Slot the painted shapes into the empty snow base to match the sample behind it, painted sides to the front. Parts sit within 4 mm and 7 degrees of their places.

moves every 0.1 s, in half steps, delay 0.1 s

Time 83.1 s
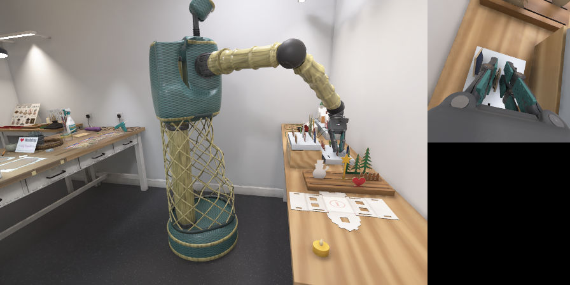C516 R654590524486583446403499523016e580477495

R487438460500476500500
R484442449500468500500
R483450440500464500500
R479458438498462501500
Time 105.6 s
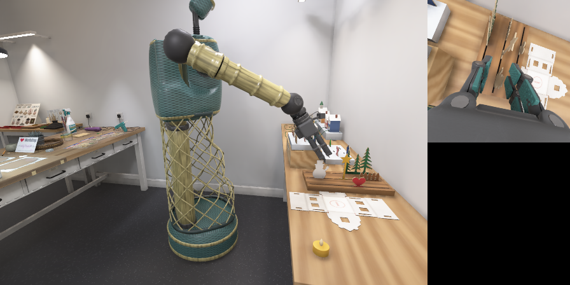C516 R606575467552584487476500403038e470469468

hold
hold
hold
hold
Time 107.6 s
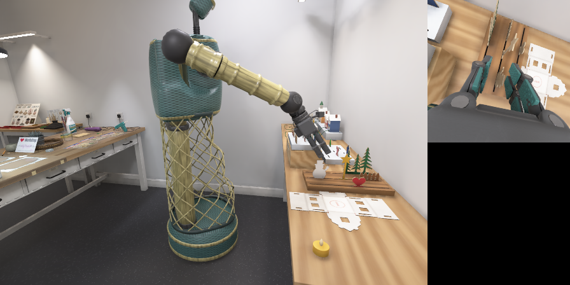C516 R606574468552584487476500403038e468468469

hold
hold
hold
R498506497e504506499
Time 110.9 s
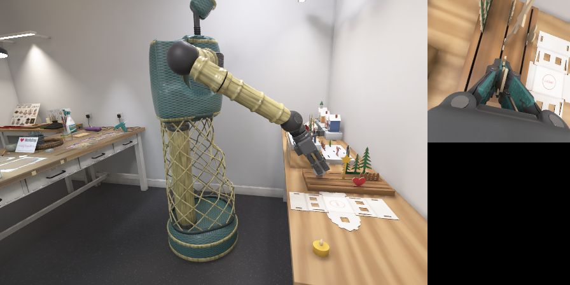C516 R606591465552584486475500403002e471477468

R549440538500528500500
R561446544500534500500e569522488
R569454548500536500500
R572464549498538501500
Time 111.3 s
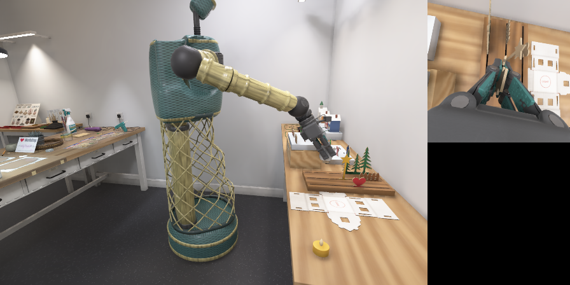C516 R616578472549584477456501410002e477482467

R572470549498538501500
R570482547500538500500
R570492547500538500500
R570500547500538500500
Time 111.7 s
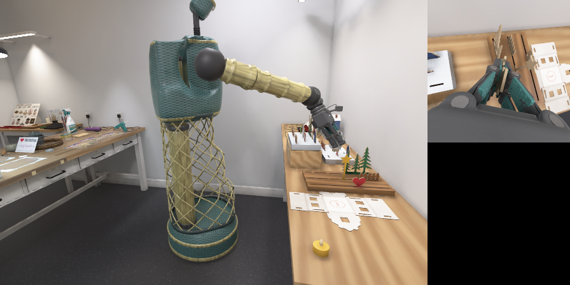C516 R631571483540584463433500426002e499485466

R567504550500538500500
R556506555500538500500
R547506562500538500500
R536504571500538500500
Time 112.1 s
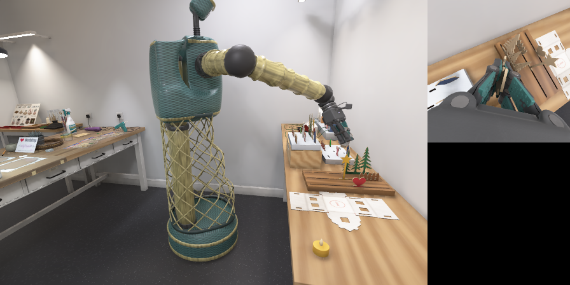C516 R646571496527584452413500451002e533482471

R529504578500538500500
R523502583500538500500
R519502586501538502500
R519504586501538502500
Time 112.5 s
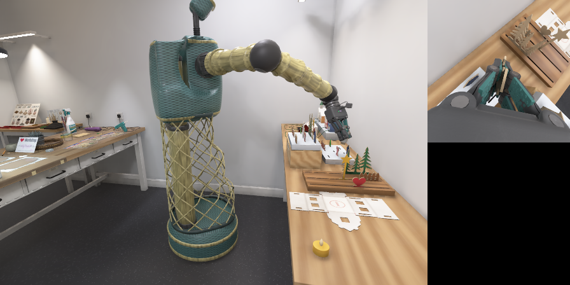C516 R651572510514584447403500475002e551479477

R519506586500538500500
R517514582500536500500
R517526575500534500500
R516544565501530502500
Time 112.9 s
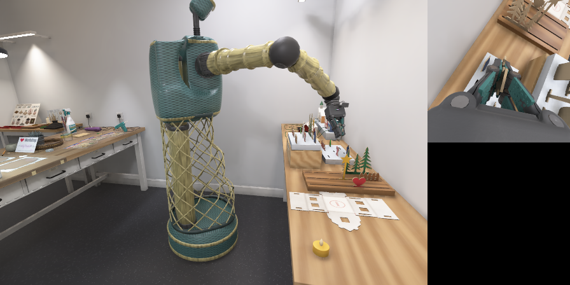C516 R655573528499584445400500502002e572476489

R514556555501526502500
R510556537502518499500e540532537
R507550520502512499500
R502536506
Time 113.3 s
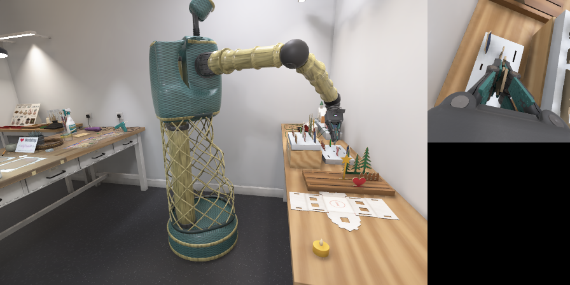C516 R658583541487583446402499522002e586479501

R501516504
hold
hold
hold
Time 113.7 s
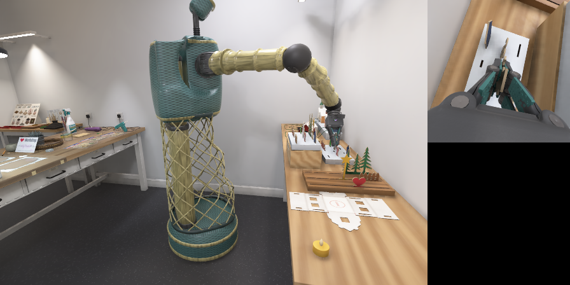C516 R659589541486584447403499524002e588481503

hold
hold
hold
hold
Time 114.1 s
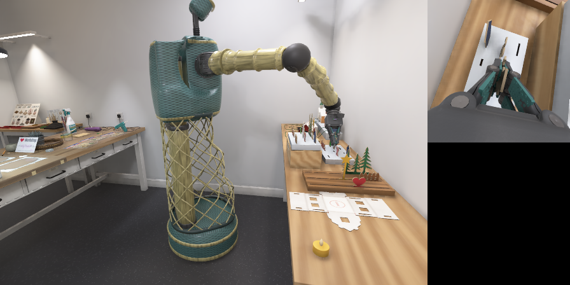C516 R659588542486584447403499524002e588481503

R499500496
R499498498
hold
hold
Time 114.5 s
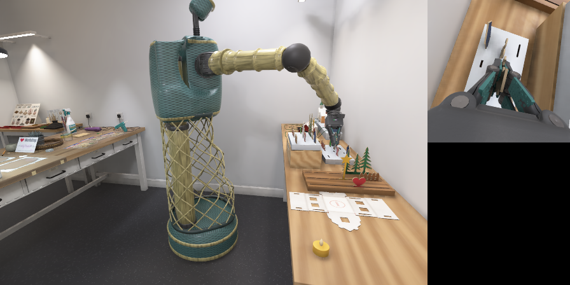C516 R659589541486584447403499524002e588481502

hold
hold
hold
hold
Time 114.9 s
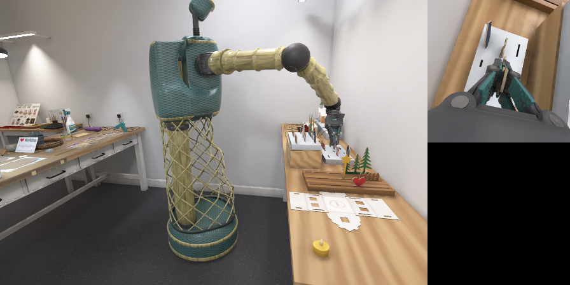C516 R659588541486584447403499524002e588481502

hold
R499506498
R498514494
R498516494499500498500
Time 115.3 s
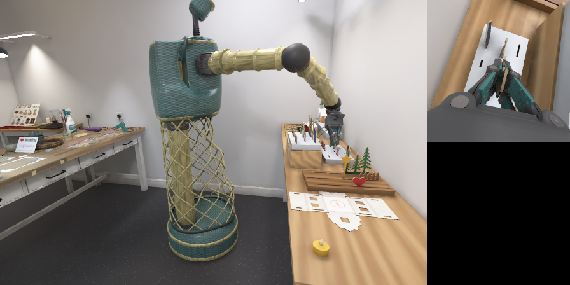C516 R659589541486584447403499524002e588482502

R499512498
R500510503
R498514504
R500518503
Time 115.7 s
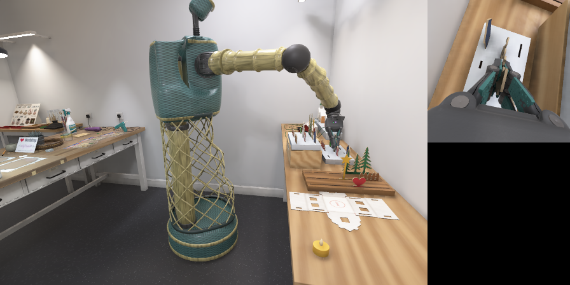C516 R658591540487583446403500524002e588482503

R498524501501500502500
hold
hold
hold
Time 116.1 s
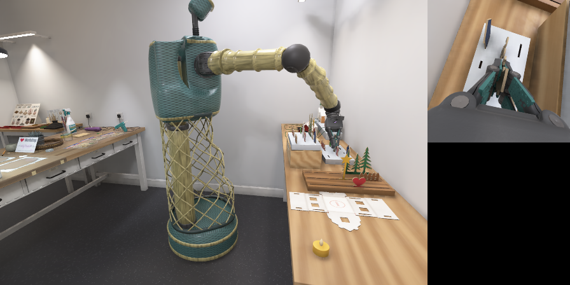C516 R658591540487582445403501524002e589482504

hold
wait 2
R498522501
R498518501
R498512501
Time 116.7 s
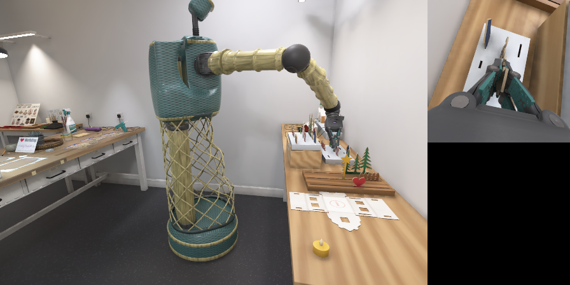C516 R658591540486582445403500524002e589483504

R498504501
R498496501
R500488503
R500484503
